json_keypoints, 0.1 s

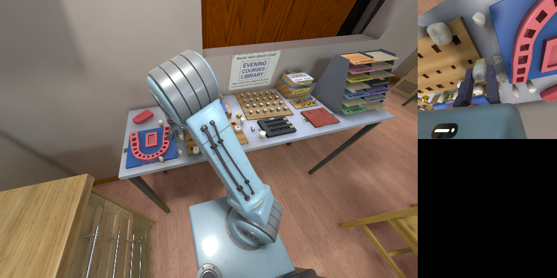R 491 198 1008, -1 0 -100, 14 99 0, 22. Base. Head -14 51. Camera 14 166 1534, 61 -16 -78, -25 -97 0
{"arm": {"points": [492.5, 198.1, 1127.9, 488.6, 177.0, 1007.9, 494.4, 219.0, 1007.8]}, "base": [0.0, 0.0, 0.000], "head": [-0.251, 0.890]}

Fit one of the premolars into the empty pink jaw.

{"arm": {"points": [501.1, 247.5, 1125.9, 497.2, 229.3, 1005.9, 502.8, 265.6, 1005.9]}}
